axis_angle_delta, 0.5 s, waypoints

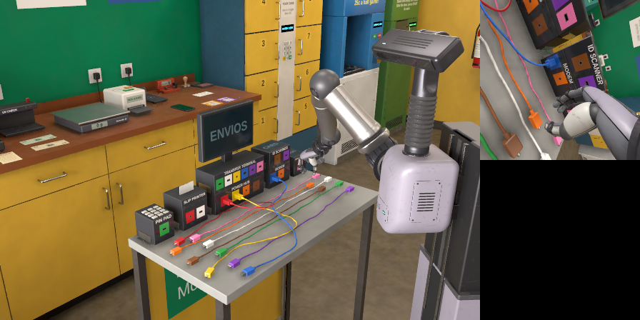R 226 -527 918, -17 -22 -96, 79 -61 0, 26, tips 13 20 104, 20 59 105, 6 59 105, -8 34 55. Base. Camera 554 1139 1617, -4 -93 -36, -100 4 -1

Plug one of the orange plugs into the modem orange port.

position: -1.6 -1.7 -5.0; rotation: -0.99 -0.11 0.02 0.4; gripper: 2.7; thumb: 0.0 0.0 0.0; index: 0.0 0.0 0.0; middle: 0.0 0.0 0.0; ring: 0.0 0.0 0.0
base: 0.0 0.0 0.0
